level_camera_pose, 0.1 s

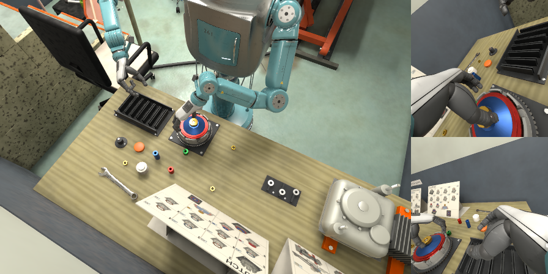R -278 801 622, 70 62 -37, -47 0 -88, 28, tips 15 17 124, 15 76 125, 6 43 74. L -88 875 501, 0 100 0, 80 0 60, 67, tips 21 -4 125, 24 -86 125, 6 -86 126. Base. Camera 977, -1 90 44, 100 1 0
R430700406570562463453500412028t500500500i500500500m500500500 L478719375500600500580500560067t500500500i500500500m500500500 B500500500

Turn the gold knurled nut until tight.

Ri500499500 L483719372500600500580500560064t494497500i500501500
